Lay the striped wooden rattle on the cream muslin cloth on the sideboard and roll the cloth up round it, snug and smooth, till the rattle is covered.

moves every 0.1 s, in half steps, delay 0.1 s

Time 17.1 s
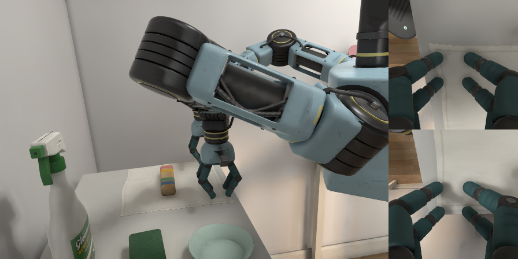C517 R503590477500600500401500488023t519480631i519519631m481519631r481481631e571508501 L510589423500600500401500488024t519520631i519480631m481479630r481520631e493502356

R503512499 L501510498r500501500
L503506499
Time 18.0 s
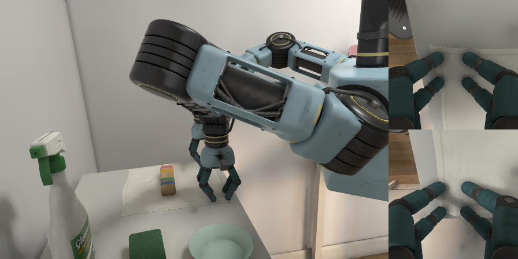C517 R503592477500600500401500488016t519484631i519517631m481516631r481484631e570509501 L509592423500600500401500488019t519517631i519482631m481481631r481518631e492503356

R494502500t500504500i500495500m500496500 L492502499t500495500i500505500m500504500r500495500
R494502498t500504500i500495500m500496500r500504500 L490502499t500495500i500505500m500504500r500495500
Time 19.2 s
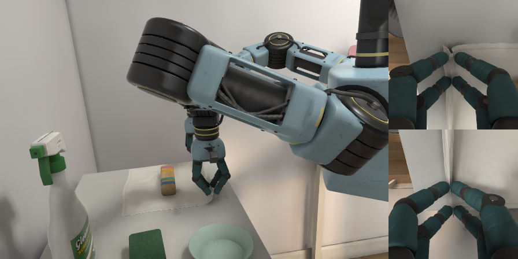C517 R498585477500600500401500488000t519488632i519504632m481508634r481492634e568509499 L504585422500600500401500488006t518509631i519486632m481490633r481506633e493502352

Rt500523489i500470479m500467478r500533478 L500494500t500490496i500514494m500516492r500482491
Rt500524487i500468477m500465476r500535476 Lt500483491i500525487m500527484r500471482
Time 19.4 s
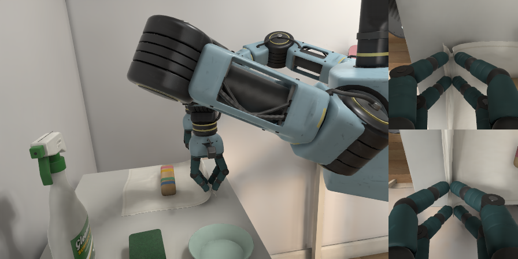C517 R497583476500600500401500488000t519488632i519504632m481507633r481492633e568508498 L503583422500600500401500488006t518509631i519486632m481491633r481506633e493502351

Lt500479488i500531481m500534477r500465475
Li500526484
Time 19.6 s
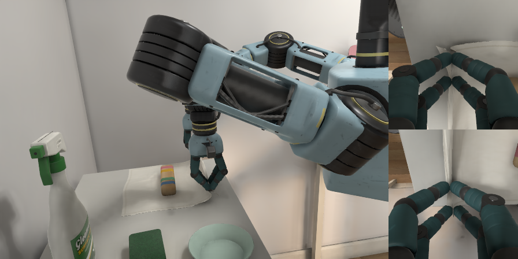C517 R497583477500600500401500488000t519488632i519504632m481507633r481492633e568508498 L503583422500600500401500488000t519504629i519493629m481491633r481506633e493502351

Lt500484491
hold
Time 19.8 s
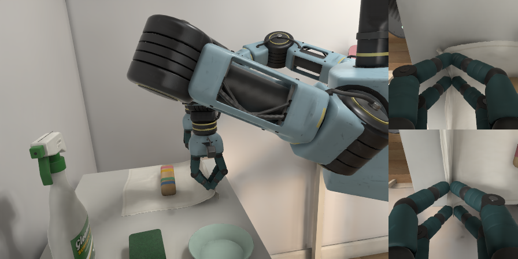C517 R497583477500600500401500488000t519488632i519504632m481507633r481492633e568508498 L503583422500600500401500488000t519503629i519493629m481491632r481506633e493502351

hold
hold
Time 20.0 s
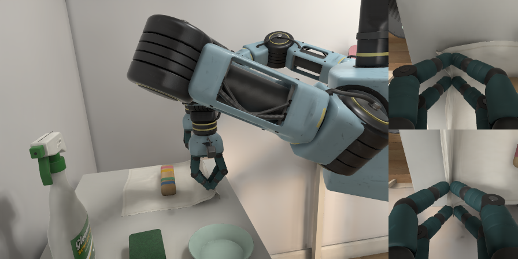C517 R497583477500600500401500488000t519488632i519504632m481507633r481492633e568508498 L503583422500600500401500488000t519503629i519493629m481491632r481506633e493502351

hold
hold
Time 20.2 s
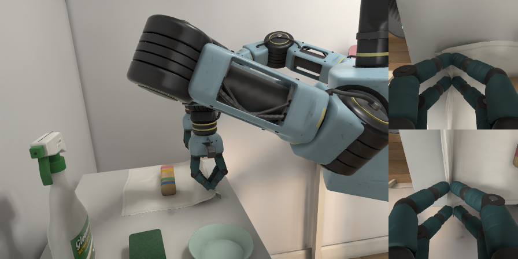C517 R497583477500600500401500488000t519488632i519504632m481507633r481492633e568508498 L503583422500600500401500488000t519503629i519493629m481491632r481506633e493502351

hold
R480490497502500505500e489496483 L478492497499500502500
R456482493506500513500 L454484493500500506500
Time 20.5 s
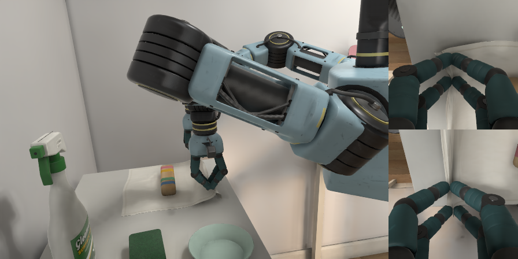C517 R497583477500600500401500488000t519488632i519504632m481507633r481492633e568508498 L503583422500600500401500488000t519503629i519493629m481491632r481506633e493502351

R430474489508498520500 L427476490499500510500e505494485
R419472485511498523500 L415474488498500512500
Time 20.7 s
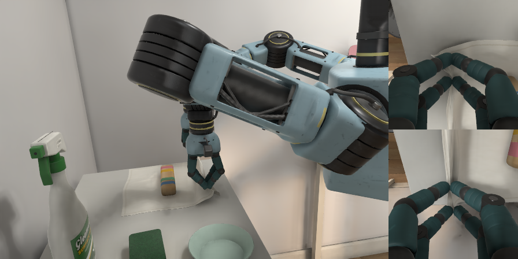C517 R494582476497600501401497489000t519488632i519504632m481507633r481492633e566508496 L500582422499600500401499488000t519503629i519493629m481491632r481506633e493502350

R412478485512498525500 L411478489498500512500
R412486485512498527500 L411486489497500514500
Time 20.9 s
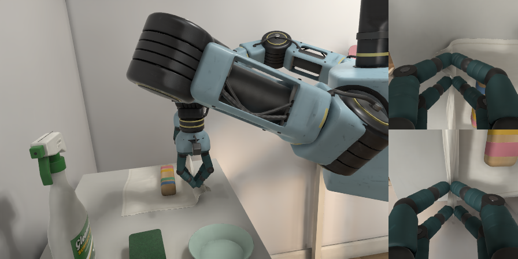C517 R486580475491600504401492488000t519489632i519504632m481507633r481492633e564508492 L492580421496600499401496488000t519503629i519493629m481491632r481506633e494501348

R414500486512498527500 L413498489499500515500
R419510485512496527500 L415510488499500515500e487528495
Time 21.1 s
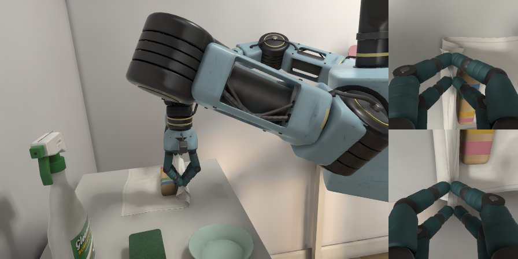C517 R478578474484598508402485487000t519489632i519504632m481507633r481492633e560510488 L484578420493600499401492488000t519503629i519493629m481491632r481506633e493502347

R424520487512496525500 L421520490499500515500e484534499
R432528488511496525500 L431528491498500512500e485530506
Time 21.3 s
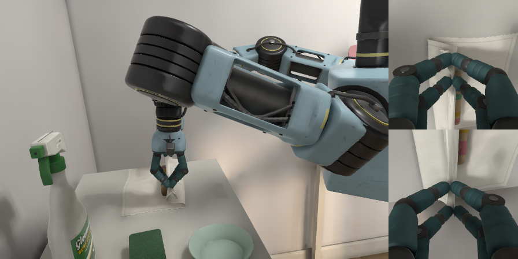C517 R470579473476597511404478485000t519489632i519504632m481507633r481492633e557512484 L476579419489599499401488489000t519503629i519493629m481491632r481506633e493503347

R456538492509498518500 L456536493
R482542496 L482540498e489526507
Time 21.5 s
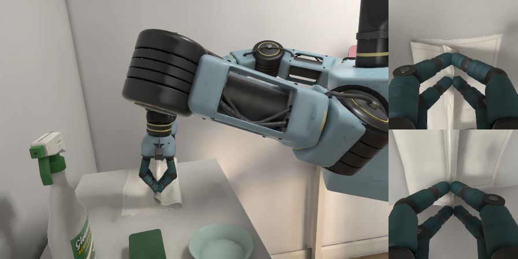C517 R464581472470594514405472483000t519489632i519504632m481507633r481492633e555515480 L469581418485599498402485489000t519503629i519493629m481491632r481506633e491506347

R504538501 L506540502e488530504
R516532503 L516532503e489528501
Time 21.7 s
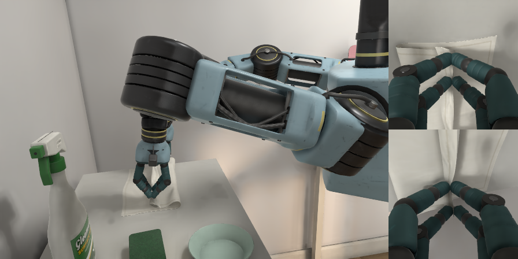C517 R461585472466593516407469482000t519489631i519504632m481507633r481492633e553518479 L467585418484599498402484489000t519503629i519493629m481491632r481506633e491508347

R516520503e505508516 L516520501
L510508501
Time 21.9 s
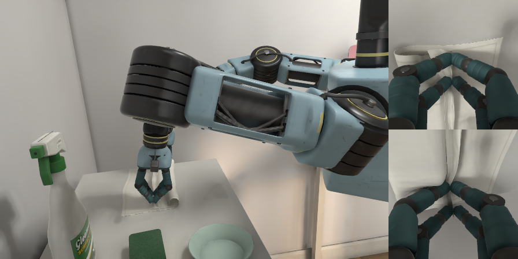C517 R462588472466593516407469482000t519489631i519504632m481507633r481492633e554518480 L468588418484599498402484489000t519503629i519493629m481491632r481506633e490510347

hold
hold
